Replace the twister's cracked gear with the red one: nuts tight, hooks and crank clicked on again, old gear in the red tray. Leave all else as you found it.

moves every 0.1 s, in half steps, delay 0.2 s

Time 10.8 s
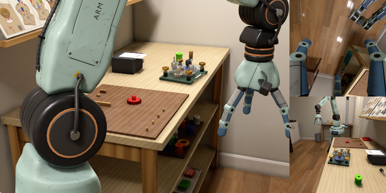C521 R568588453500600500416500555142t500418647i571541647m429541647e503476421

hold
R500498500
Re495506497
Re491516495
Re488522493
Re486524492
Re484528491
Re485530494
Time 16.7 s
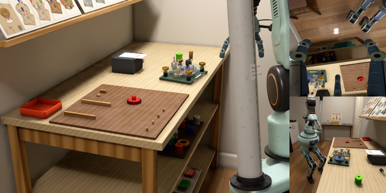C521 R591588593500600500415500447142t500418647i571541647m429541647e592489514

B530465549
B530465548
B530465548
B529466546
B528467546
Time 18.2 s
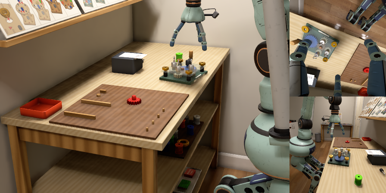C521 R550588647500600500452500412142t500418647i571541647m429541647e590489578

B516481526
B514482524
B513483522
B512485520
B511487517
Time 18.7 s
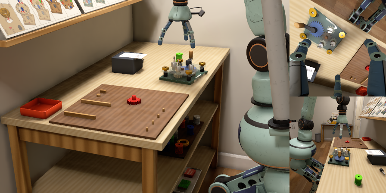C521 R539588655500600500461500408142t500418647i571541647m429541647e585489591

B509489515
B507491513
B506493511
B505494508
B504496505
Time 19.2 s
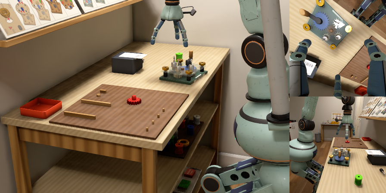C521 R531588659500600500467500405142t500418647i571541647m429541647e582489598

B502498503
hold
hold
hold
hold
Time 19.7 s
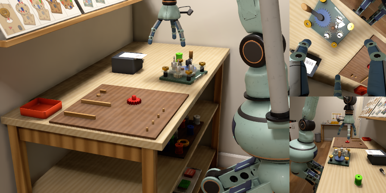C521 R529588660500600500469500405142t500418647i571541647m429541647e581489600

R503500504t500509500i492495500m508495500
R504502505500502500500t500512500i490494500m510494500
R507504508500506500500t500511500i491495500m509495500
R510504510500510500500t500508499i491495499m509495499
R511504513500514500500t500506500i491495500m509495500
R511504513500518500500t500505500i491495500m509495500
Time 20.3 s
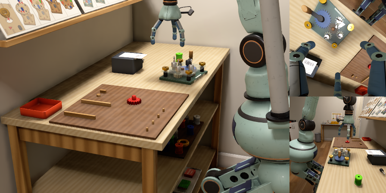C521 R530589661500600500467500406125t500430647i561535647m439535647e581490600

R515504515500522500500t500506500i490494500m510494500
R517506518500526500500t500507500i490494500m510494500
R518508521500528500500t500508500i490494500m510494500
R518506521500530500500t500508500i490494500m510494500
R520506522501532498500t500508500i490494500m510494500
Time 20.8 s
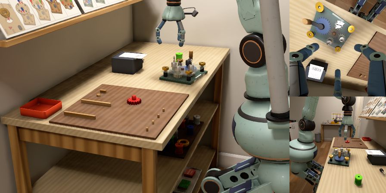C521 R534590665499600500450499413097t500439647i547527647m453527647e580490602

R521508520501530498500t500508500i489494500m511494500
R523508521500530500500t500508500i489494500m511494500
R520508522500530500500t500511500i489494500m511494500
R520508522500532500500t500512500i494496500m506496500
R520506522500530500500t500512500i495497500m505497500
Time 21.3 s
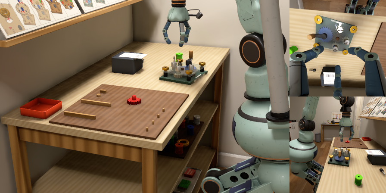C521 R540592671500600500427499432065t500452647i532518647m468518647e580491605

R522506523501532498500t500512500i496498500m504498500
R520508522501532498500t500504499i494497498m506497498
R521508520500530500500t500515495i479488490m521488490
R519508519502530501500t500505499i494497498m506497498
R519506519502528501500t500516494i483490491m517490491
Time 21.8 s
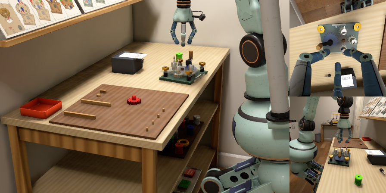C521 R545594677500600500410500457040t500469647i523513647m477513647e580492608

R517506518500524500500t500497503i511506505m489506505
R514506517501522498500t500496503
R513506514501518498500
R512504511500512500500
R509502509500508500500
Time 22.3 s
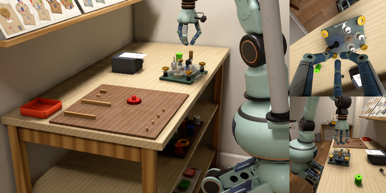C521 R550596682500600500402500481025t500477646i516509645m484509645e580492611

R505502507
R504502505500502500500
hold
R502500501
hold
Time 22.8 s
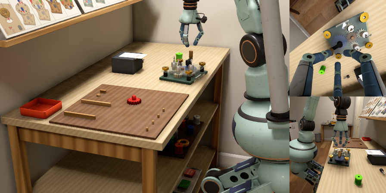C521 R553597684500600500401500488035t500474647i522513647m478513647e580493613

hold
R497522494500498500500
R495544488
R495560488500496500500
R496562491500496500500
R497554494
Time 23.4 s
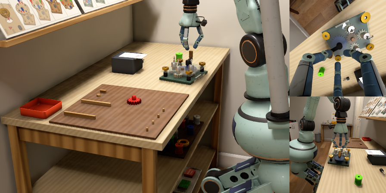C521 R552602683500600500401500487035t500474647i522513647m478513647e579494614

R499544497
R501536498
R500528500
R500516500
R500504500
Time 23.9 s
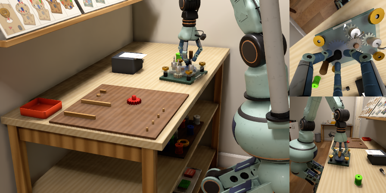C521 R552615682500600500401500486035t500474647i522513647m478513647e576497620

hold
hold
Rt500506500i496498500m504498500
hold
R500500500500498500500t500506500i496498500m504498500
Rt500506500i496498500m505497500
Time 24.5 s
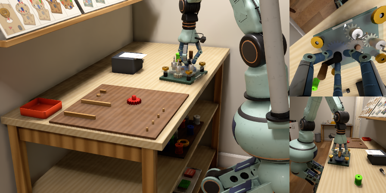C521 R551618682500600500401500486031t500477647i521512647m479512647e575498621

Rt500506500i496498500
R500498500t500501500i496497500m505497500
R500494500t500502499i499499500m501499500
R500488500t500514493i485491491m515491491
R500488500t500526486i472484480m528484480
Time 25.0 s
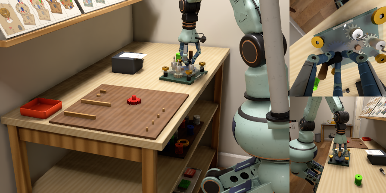C521 R552617682500600500401500485022t500482648i517509647m484509648e575498621

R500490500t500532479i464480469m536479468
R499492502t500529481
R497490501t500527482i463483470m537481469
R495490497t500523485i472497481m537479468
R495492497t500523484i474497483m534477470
